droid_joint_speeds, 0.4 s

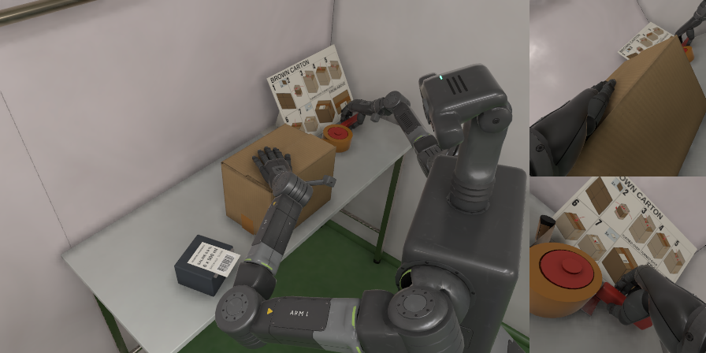R joints 20 50 37 54 69 -54 -50, 459 -740 795, 37 -8 -93, 91 -18 38, 16, tips 18 30 124, 21 61 125, 4 60 125, -13 60 121, -27 63 109. L joints 70 9 -73 102 27 -57 45, 481 -180 914, 29 -32 -90, -60 67 -43, 28, tips 50 -106 74, 27 -143 97, 4 -154 102, -18 -145 97, -39 -123 85. Torso joints 228. Base. Camera 79 648 1705, 36 -68 -64, -89 -46 -2

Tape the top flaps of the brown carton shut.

[-0.64, -0.31, 0.31, 0.96, -0.49, 0.08, 0.86, 0.98, -0.003, 0.000, -0.002, -0.001, 0.003, 0.003, 0.000, 0.000, 0.000, 0.000, 0.000, 0.000, -0.001, -0.006, 0.000, 0.00, 0.00, 0.00, 0.00, 0.00, 0.00, 0.00, 0.86, 0.005, 0.004, 0.000, 0.000, 0.000, 0.000, 0.000, 0.000, 0.000, 0.000, 0.000, 0.000, 0.000, 0.000, 0.000, 0.000, 0.000, 0.000, 0.000]
